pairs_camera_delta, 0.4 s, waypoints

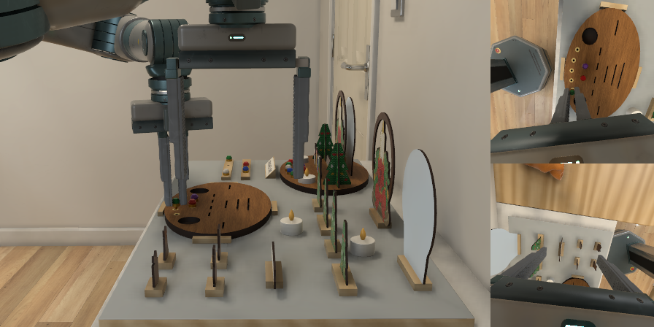R -7 4 666, 1 97 24, -100 0 3, 128. L -119 57 949, 2 97 24, 97 -7 23, 13. Camera 343, -2 -97 -24

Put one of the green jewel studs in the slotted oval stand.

R: position x=+0 y=+0 z=+0 | L: position x=+0 y=+7 z=+0 rotation rx=+0.1 ry=+0.0 rz=+0.0 grip=-13
